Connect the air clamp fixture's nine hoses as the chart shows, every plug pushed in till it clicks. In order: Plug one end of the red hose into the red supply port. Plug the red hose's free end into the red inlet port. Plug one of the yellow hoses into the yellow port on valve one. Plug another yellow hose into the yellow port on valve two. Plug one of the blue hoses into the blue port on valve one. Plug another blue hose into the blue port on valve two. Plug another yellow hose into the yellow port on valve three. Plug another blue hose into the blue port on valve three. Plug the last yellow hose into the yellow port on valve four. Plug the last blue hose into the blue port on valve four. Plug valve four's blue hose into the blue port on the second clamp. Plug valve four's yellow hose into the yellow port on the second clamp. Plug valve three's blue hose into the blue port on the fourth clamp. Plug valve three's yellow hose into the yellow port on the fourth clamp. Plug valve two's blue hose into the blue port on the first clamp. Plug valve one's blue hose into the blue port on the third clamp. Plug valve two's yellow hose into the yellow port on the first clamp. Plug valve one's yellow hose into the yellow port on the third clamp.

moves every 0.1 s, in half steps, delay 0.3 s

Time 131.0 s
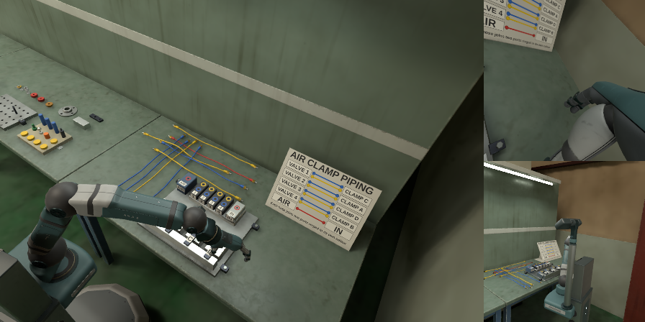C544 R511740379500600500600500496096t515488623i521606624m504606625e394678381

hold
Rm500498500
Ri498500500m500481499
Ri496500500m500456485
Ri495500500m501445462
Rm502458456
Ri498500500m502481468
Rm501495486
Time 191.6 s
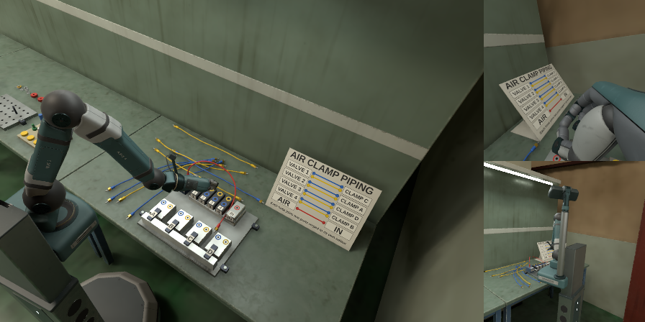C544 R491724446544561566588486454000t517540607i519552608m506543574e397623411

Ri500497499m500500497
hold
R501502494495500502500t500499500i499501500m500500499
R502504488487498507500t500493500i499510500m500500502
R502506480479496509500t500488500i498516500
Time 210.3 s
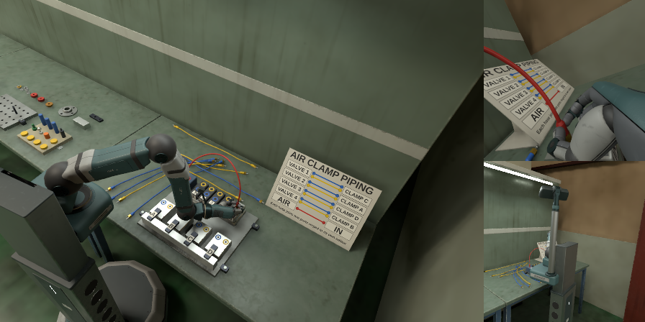C544 R521769455564534569576482438001t522535607i518557608m507545564e450673433

R498526499
R500522500
R498520499
hold
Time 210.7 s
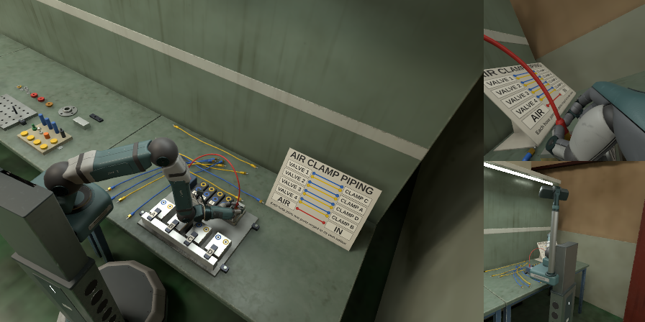C544 R521771455566533568575476439000t524536606i519557608m507545563e451676433

hold
R498510499t498517489i504482489
R498504499t498508496i502491496
Rt500499500i500501500
Rt500497501i500502500
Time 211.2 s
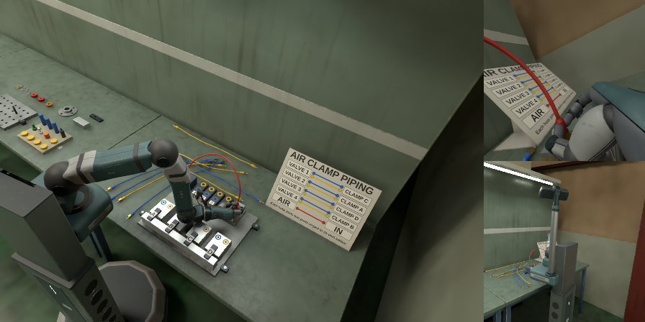C544 R521772455566533568575475439000t525536606i519557607m507545563e452677434

R499504502t500496500i499504499
Rt497492501i498509499m500499504
R500500500t495491501i499510499m500498507
Rt494495501i499506501m500498508
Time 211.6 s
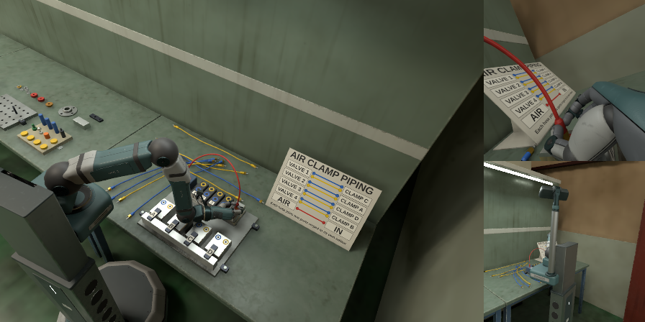C544 R521772455566533568575476439001t525535606i519557608m507545563e451677433

Rt495499499m500500506
Ri500499501m500501505
Rt497501499i500499500
Rt497501499
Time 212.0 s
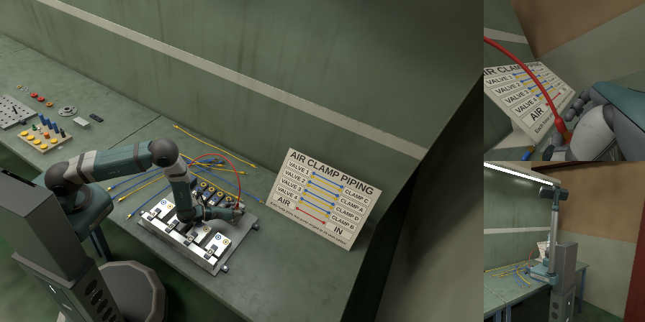C544 R521772455566534568575476439013t522527607i517567607m507543568e451677433

Rt497501500
Rt496501500
Rt496501500
hold
R489490491
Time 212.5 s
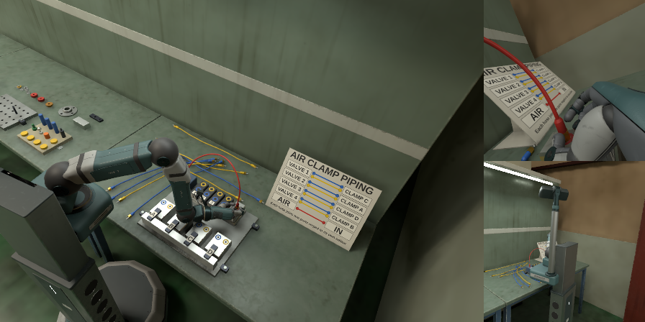C544 R521772455566534568575476439013t518527607i517567608m507544574e451677433

R473474483499502497500
R448468478500502496500
R422472479501502498500t501499500
R406476479t502499500
R400476478501502498500
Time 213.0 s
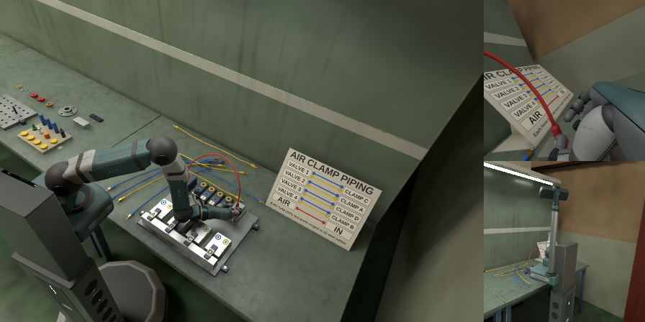C544 R517768452567533567574476438012t515528606i517567608m507544574e451674432

R398476477
R402472479500502500500
R430452486
R468428496501500498500
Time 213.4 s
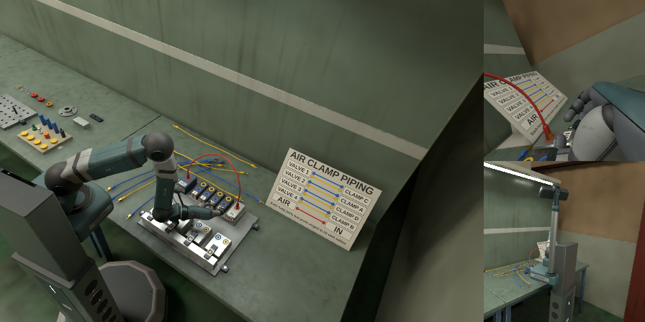C544 R496763447568533566573476436013t517527606i517567608m507544574e448668431

R507414504
R535408511
R546404516497498501500
R541402521495496502500
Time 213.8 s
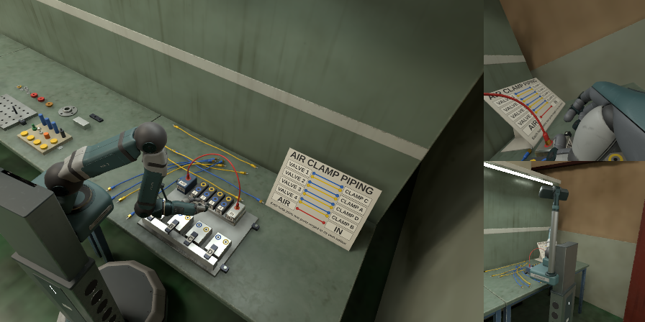C544 R484750444568533565573476436013t517527606i517567608m507544574e444658429

R528398523493496501500
R519396524488494500500
R507396529483492502500
R498398533480490503500
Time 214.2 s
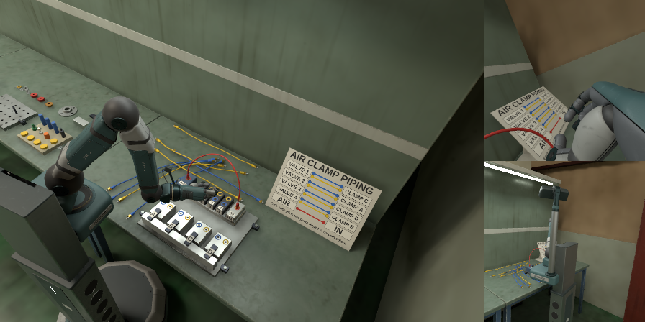C544 R494729448567535566574474438013t517527606i517567608m507544574e426636428

R485410540476486502500
R472426546471484502500
R465450547469482501500
R460472546469480501500
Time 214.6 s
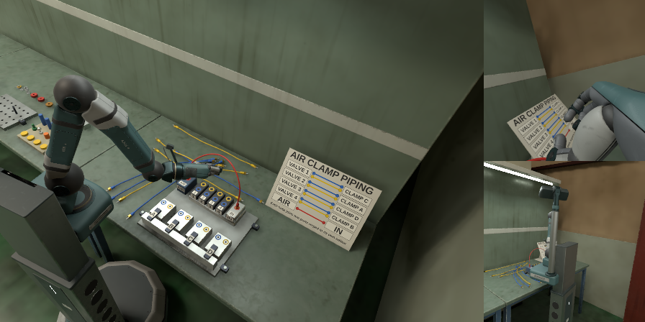C544 R494707454562544565579468447013t517527606i517567608m507544574e400621425

R459488548469480501500
R461494549470478500500
R464496548470478497500
R464498548471478498500
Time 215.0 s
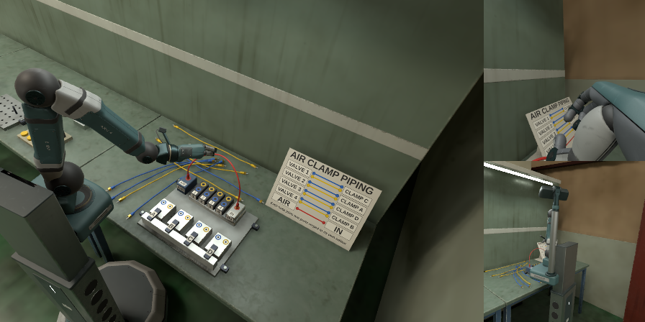C544 R486698464553559561585458467013t517527606i517567608m507544574e379616422

R464498548471478498500
R464498548471476498500
R462498547472476496500
R463498546472476496500
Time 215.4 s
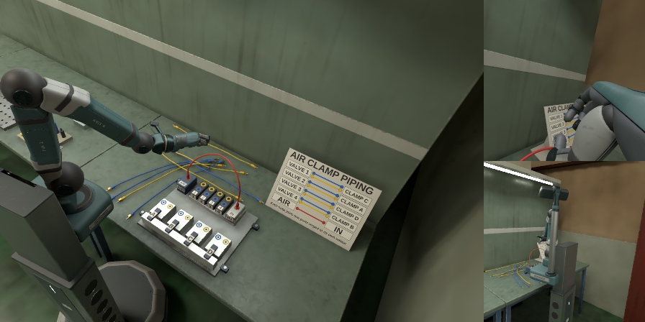C544 R478698473545572554587452491013t517527606i517567608m507544574e372616420

R465498547472476496500
R464498548475474495500
R463498546476474494500
R463500546476474494500
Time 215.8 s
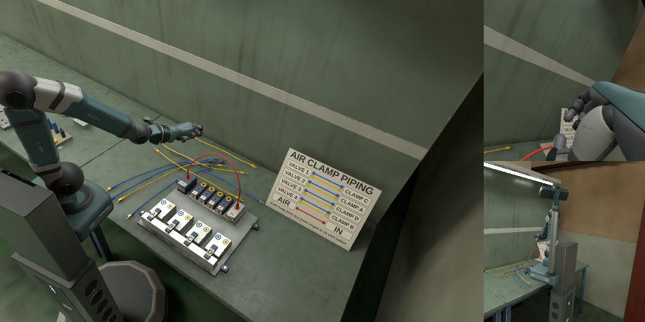C544 R470698482538581544585450518013t517527606i517567608m507544574e367616417

R463504546476474494500
R465508547476474494500
R466512545477474492500
R466518545478472490500t500496500i500503500
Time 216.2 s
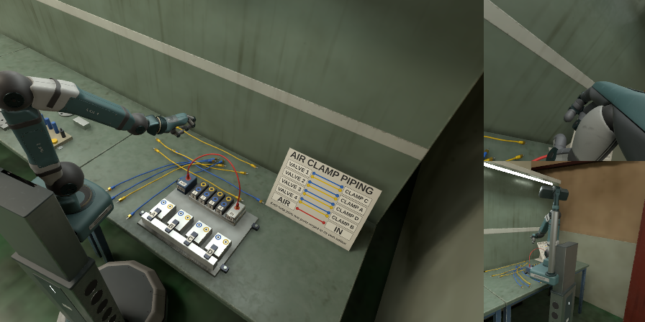C544 R462699491535587535577452543013t517527606i517567608m507544574e366616416

R463524546478472490500t498487504i498515504
R466526545478472490500t497483511i498518512
R466532545478472490500t498484513
R466536545478472490500i500507507
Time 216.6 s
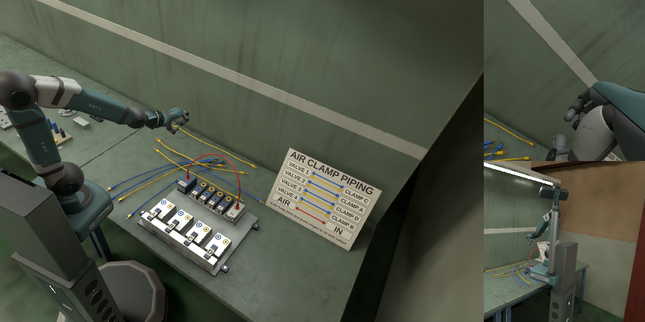C544 R455702500535590526562457565016t517525606i517568608m507544574e368616417

R467542543481472489500t499496503i500503502
R466546545481472489500t499499501i500502501
R466548545481472489500t500499501
R466552545482472488500t501499500
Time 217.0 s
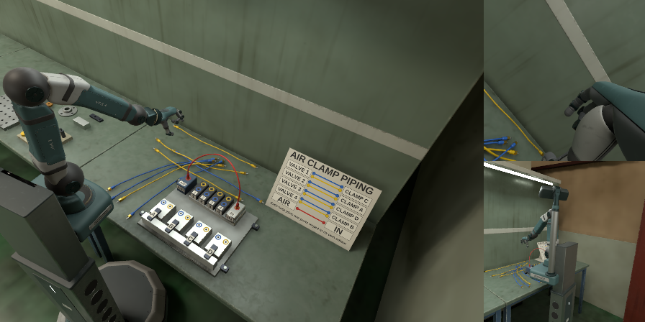C544 R449708508538591519546464581042t515508619i515586620m507544574e373616421

R467552543482472488500
R467554543482472488500t501500500
R465554542483470486500
R465554542483470486500
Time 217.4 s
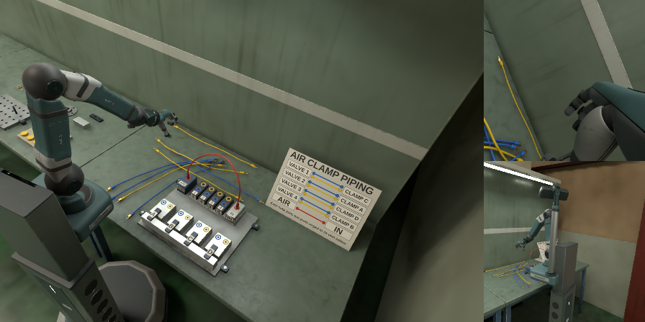C544 R442720518544589513522475594044t515506620i515588621m507544574e379617431

R465554542483472486500
R467554543485472487500
R465556542485472487500
R465558542483470486500
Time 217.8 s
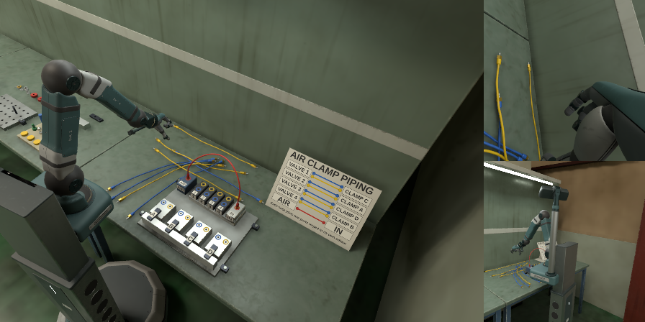C544 R435732527551586511498488599044t515507620i515588621m507544574e384620442

R465570542485470485500
R467584539487472486500
R473594533488478489500
R479600525491482492500
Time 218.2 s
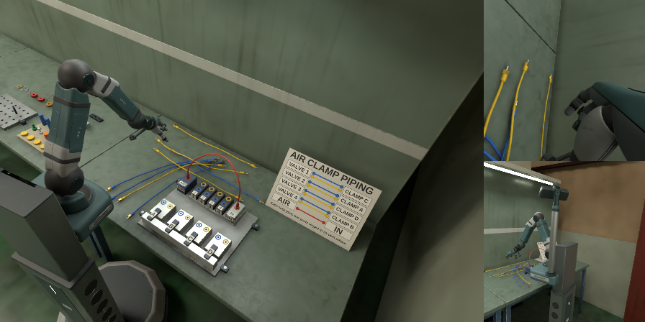C544 R430743535556582512479501598044t515507620i515588621m507544574e388625455

R485598515496488495500
R491590509499494497500
R495572502
R497552501
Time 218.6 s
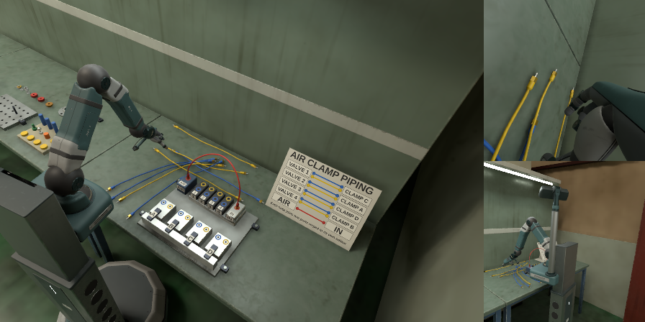C544 R424766542562577515462513591044t515507620i515588621m507544574e392637472

R498530499
R498510499
hold
hold
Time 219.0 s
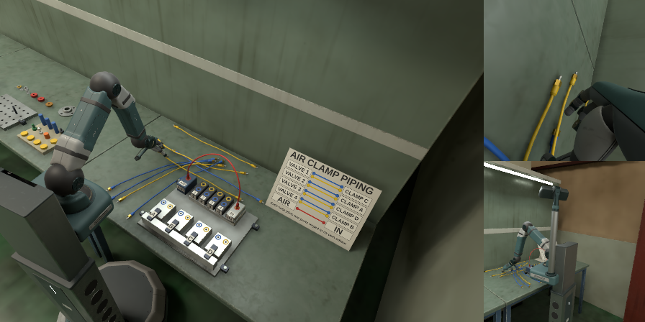C544 R424780543562577516460513591044t515507620i515588621m507544574e395649483

R497516501
R496532500
R494532494
R490524485
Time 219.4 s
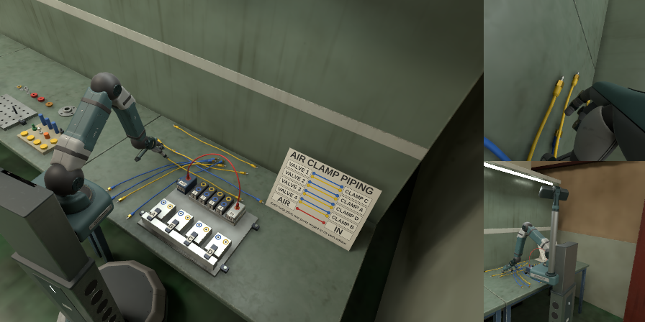C544 R424781543562577516460513591044t515507620i515588621m507544574e395650483

R479512472500498500500
R469504462500496500500
R465500455500496500500
R465500455500496500500
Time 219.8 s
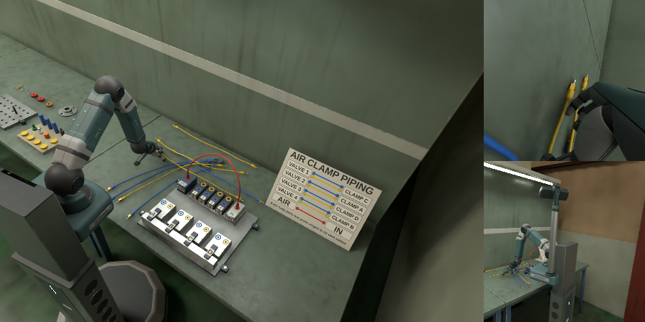C544 R422787541562577516460513591044t515507620i515588621m507544574e396655487

R465500455500496500500
R465500455500496500500
R465500455498494499500
R467498456498494499500
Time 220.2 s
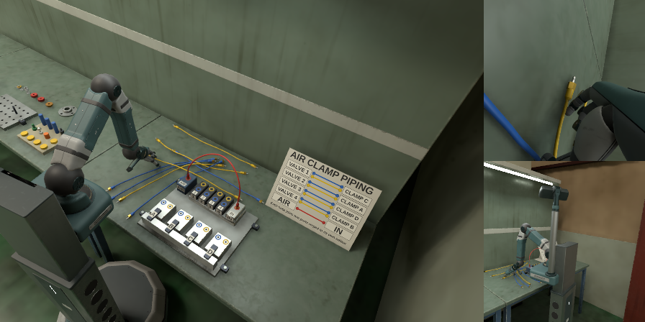C544 R414787531561577518457513590044t515507620i515588621m507544574e394653486

R474486465i501499501
R483472477500498500500
R492462489i500499500
R498460499
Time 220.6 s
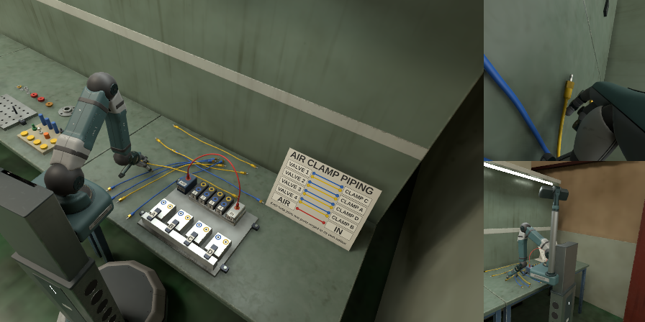C544 R407786522560577520454513588044t515507620i515588621m507544574e391652486

R502474501
R502492501i500501500
hold
hold
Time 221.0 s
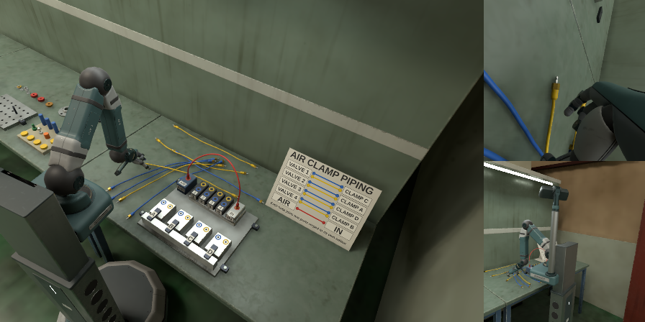C544 R405779520560577521453513587043t515507620i515586621m507544574e388645481

hold
R500474500499502502500t500505494i500491487
R499450502500504504500t501512486i501488486
R499448502498512512500i501490489
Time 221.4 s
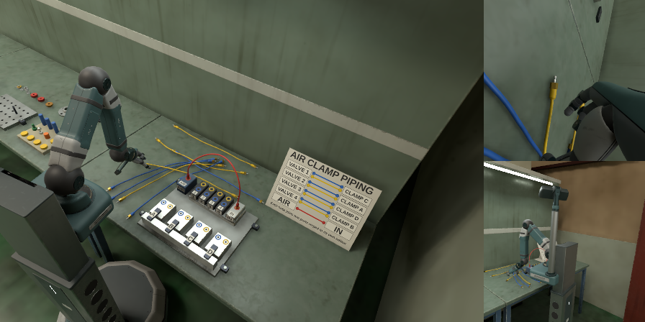C544 R405778520560577521453513587044t515507620i515587621m507544574e388644480

R500460504493520521500t500509492i501491497
R501476507491524525500t501507497i501495499
R499488506491526525500t501504499i501495500
R499494506491526525500
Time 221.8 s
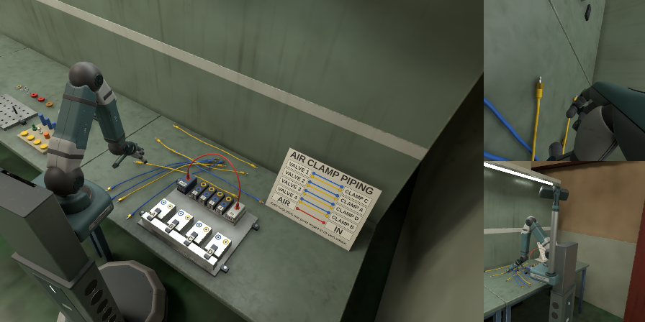C544 R405770520557580518456512589028t516517609i516576608m507544574e386636472

R499496506489528524500
R499496506489528524500t500501500
R499494506490528522500
R499494506491528520500t499500500i500499500
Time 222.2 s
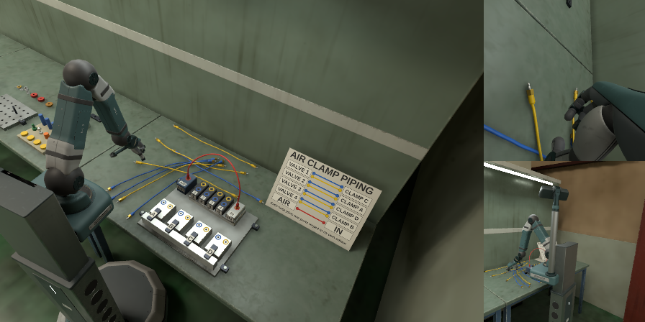C544 R404767521541591500474512596019t517523606i517569608m507544574e385631467

R499496506491530520500t499501500i500497499
R500496504489530519500t500501500i499500500
R502496505489530519500i500501500
R499496506490532517500
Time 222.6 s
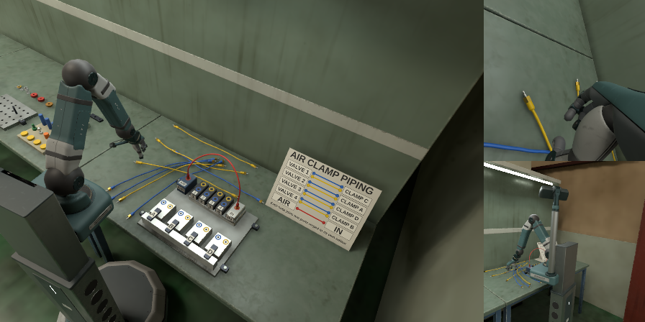C544 R403767522524596486493516598017t517524606i517568608m507544574e385631466

R499498506490532517500
R500498504488530516500
R500498504488530516500
R500498504489532515500
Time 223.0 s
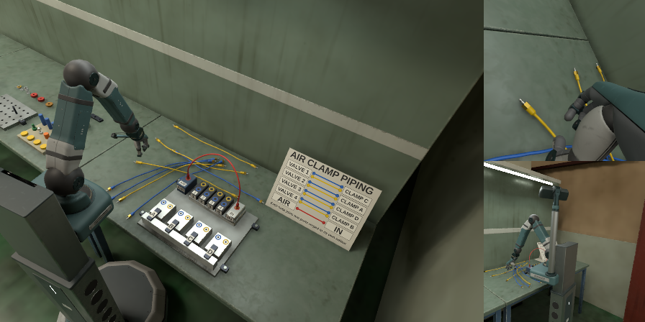C544 R402766522508597476511523597016t517525606i517568608m507544574e386631466

R501496503488532514500
R501496503488532514500
R500498504489534512500
R498498503487534511500
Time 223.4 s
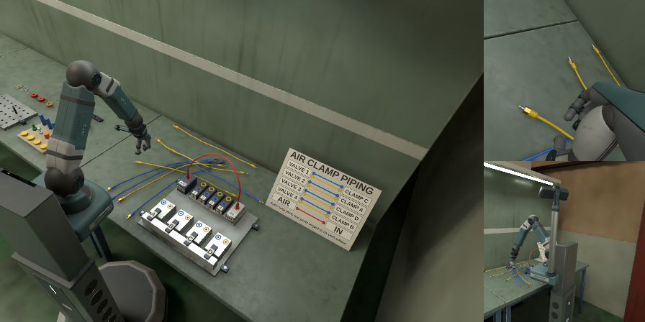C544 R401765523487594467532535588016t517525606i517569608m507544574e387632467

R498498503487532511500
R499498502486532508500
R501498503486532508500
R501498503486534508500
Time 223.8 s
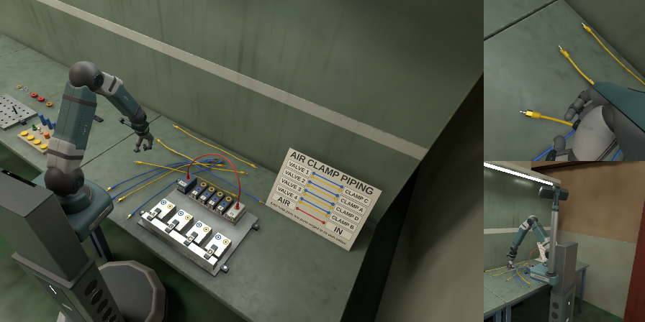C544 R400765524472589464547545575016t517525606i517569608m507544574e388634469

R499498502484534507500
R496498503485534506500
R498498503485532506500
R497498501484532505500
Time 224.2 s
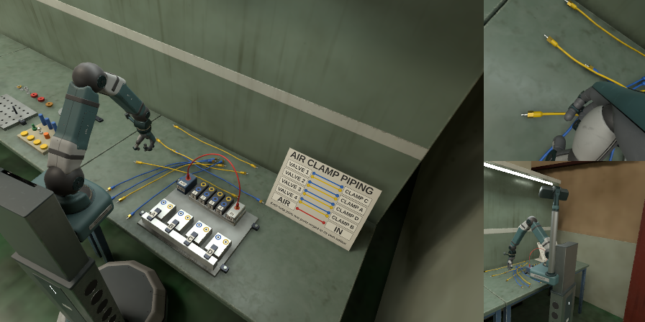C544 R400764524455582465562557553016t517525606i517569608m507544574e389636471

R497498501485532503500
R496498503485532503500
R496498503483534502500
R496496503482532499500
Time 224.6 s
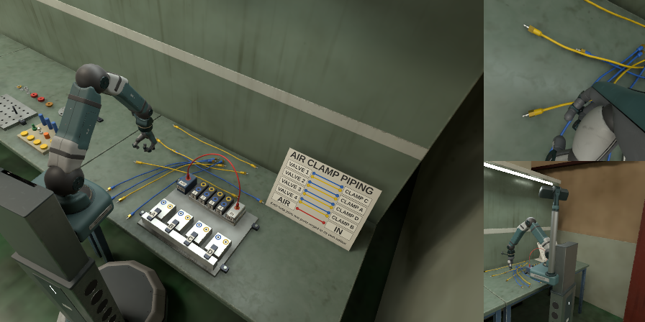C544 R399763525443576468571565529016t517525606i517569608m507544574e390638474

R496496503482532499500
R497498501482532499500
R497498501481532496500
R496496503481532496500
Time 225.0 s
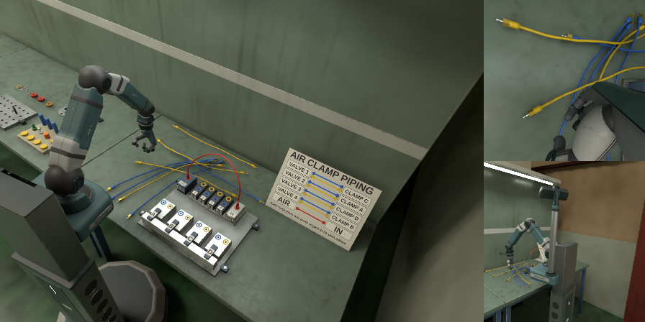C544 R398762525436572474574567502016t517525606i517569608m507544574e390640476

R495496502480530495500
R495496502481530494500
R496498503479530493500
R496498503479528493500
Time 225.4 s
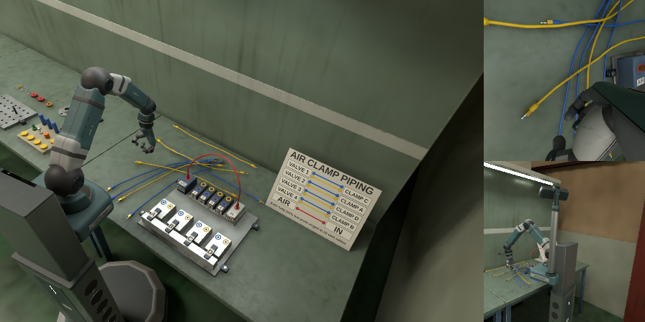C544 R397762526432571481573563475016t517525606i517569608m507544574e391643479

R494496503480528491500
R494496503479528488500
R496496503479528488500
R495496502477526487500
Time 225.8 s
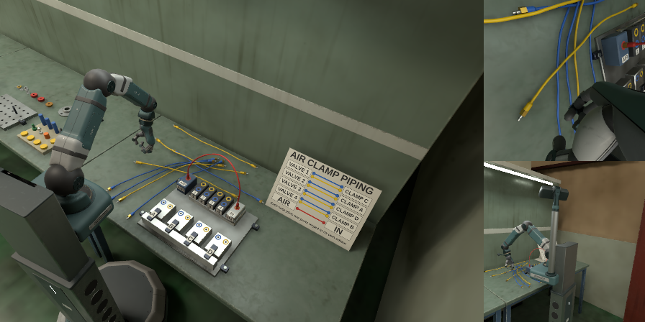C544 R396761527432572485568553449016t517525606i517569608m507544574e391647482

R495496502477526487500
R494496503478526486500
R494496503477524485500
R494498503478524483500
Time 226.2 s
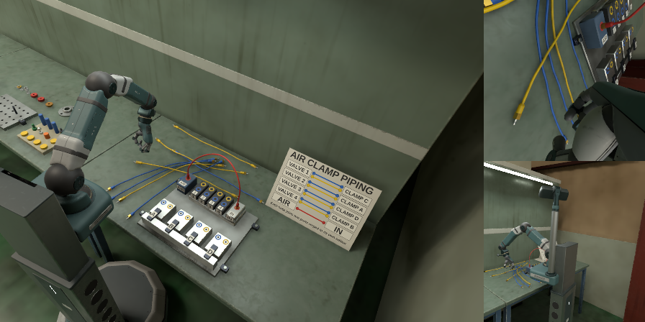C544 R394760527436576487559537428016t517525606i517569608m507544574e390651486

R495504504478522483500
R495530504478520483500
R495560504480518482500
R496580503486512488500
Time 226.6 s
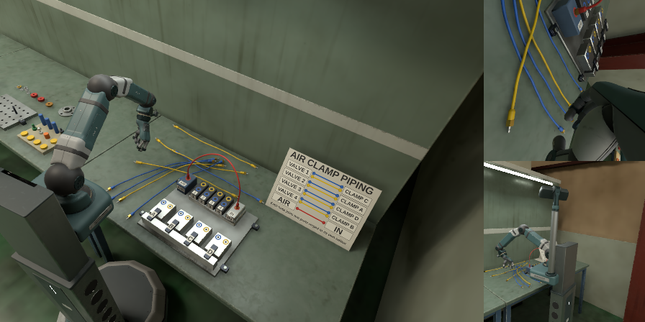C544 R393760528444581485547517414016t517525606i517569608m507544574e389656490

R497584501494506494500
R500570500499502497500
R501550498
R501526498
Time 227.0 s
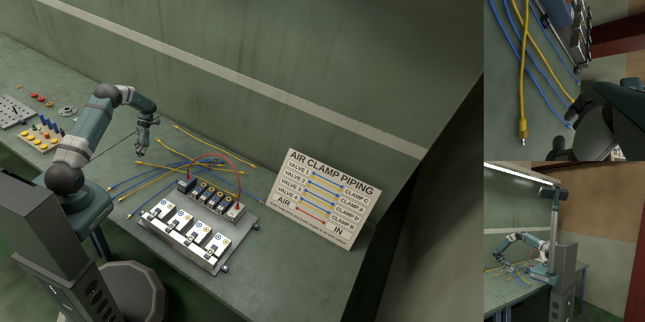C544 R392773529450584480538500408016t517525606i517569608m507544574e389669496

hold
hold
hold
hold
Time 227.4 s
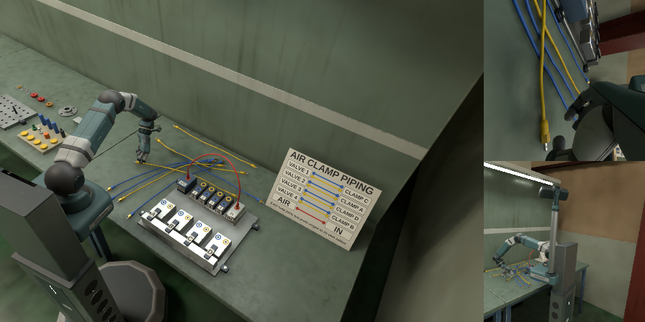C544 R392783529451585480538500407016t517525606i517569608m507544574e389677499

R500522500
R499542502
R499542502
R500532500
R500518500
